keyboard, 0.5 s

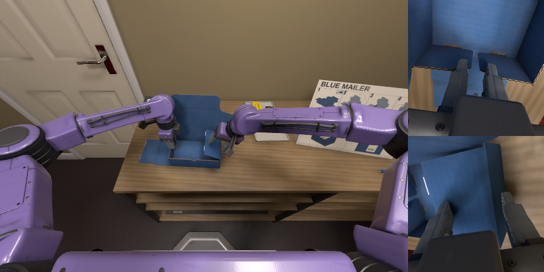R 61 523 376, -34 91 24, 93 37 -6, 63. L -141 549 390, 0 100 -1, -7 -1 -100, 23. Base. Head 0 52. Camera 624, 0 79 62, 100 0 0

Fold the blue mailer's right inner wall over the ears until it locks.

R> a4 f34 w10 i5 e2 l16 x13
